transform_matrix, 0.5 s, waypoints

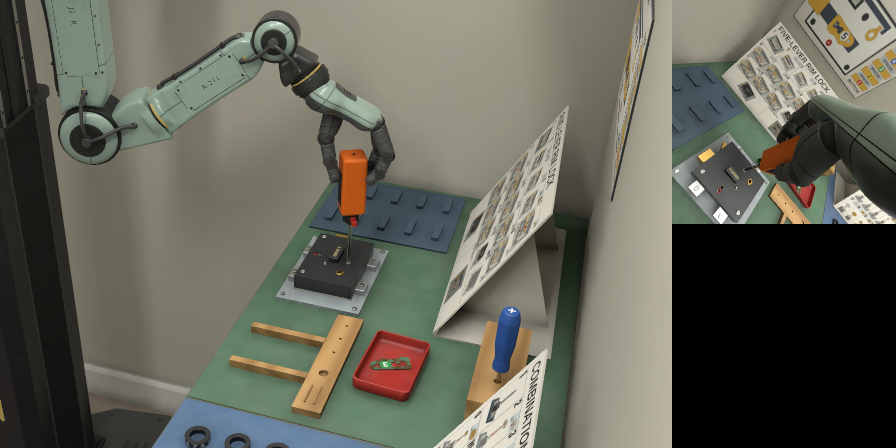R 498 51 215, 5 -12 -99, 99 12 4, 35, tips 9 25 148, 28 77 149, 7 82 149, -15 84 144. Base. Camera 631 -1249 899, -10 85 -52, 99 14 4
matrix: -0.113 0.992 0.053 0.498 0.986 0.118 -0.118 0.051 -0.123 0.039 -0.992 0.215; gripper: 0.035; thumb: 0.009 0.025 0.148; index: 0.028 0.077 0.149; middle: 0.007 0.082 0.149; ring: -0.015 0.084 0.144
base: 0.000 0.000 0.000

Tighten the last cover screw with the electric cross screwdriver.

matrix: -0.112 0.992 0.053 0.499 0.986 0.118 -0.118 0.051 -0.123 0.039 -0.992 0.216; gripper: 0.020; thumb: 0.029 0.063 0.137; index: 0.026 0.067 0.146; middle: 0.006 0.075 0.147; ring: -0.015 0.076 0.141
